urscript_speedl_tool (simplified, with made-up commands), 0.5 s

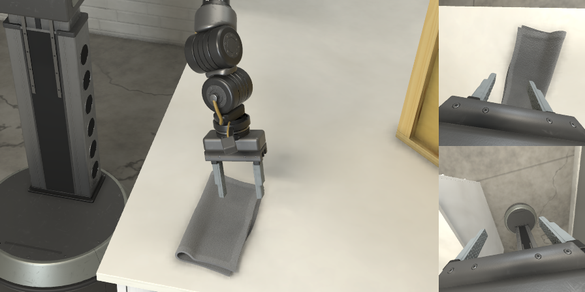R -521 795 1255, 0 100 0, -98 0 20, 110. L 81 982 1031, 17 94 -30, -93 25 26, 66. Camera 1986, 3 64 76, 100 -4 0

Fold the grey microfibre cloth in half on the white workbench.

right: speedl(in_tool([0.000, 0.000, 0.000, 0.00, 0.00, 0.00]), a=5)
right: rq_move(0)
left: speedl(in_tool([-0.052, 0.055, -0.142, 0.00, 0.00, 0.00]), a=5)
left: rq_move(71)
